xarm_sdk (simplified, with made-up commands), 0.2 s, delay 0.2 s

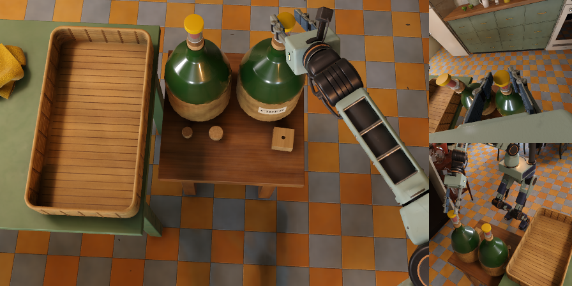R 780 235 449, 71 41 -57, 51 -86 1, 43. Camera 169 233 1432, 28 8 -96, 27 -96 0
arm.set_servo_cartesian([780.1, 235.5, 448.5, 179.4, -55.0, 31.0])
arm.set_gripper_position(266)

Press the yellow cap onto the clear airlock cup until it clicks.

arm.set_servo_cartesian([780.1, 235.5, 438.1, 179.4, -55.0, 30.9])
arm.set_gripper_position(202)
